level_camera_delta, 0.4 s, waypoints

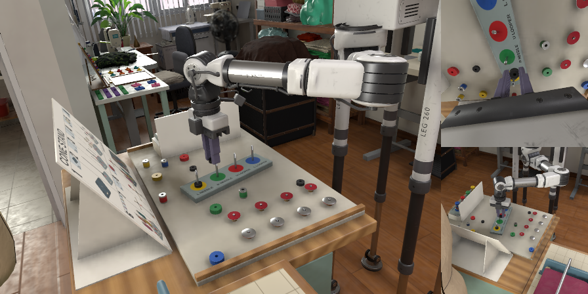R -60 400 774, 0 100 0, 55 0 -83, 19. Base. Camera 501, -4 44 90, 99 10 0

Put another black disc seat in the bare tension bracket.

R507503522500500500481 B499500500
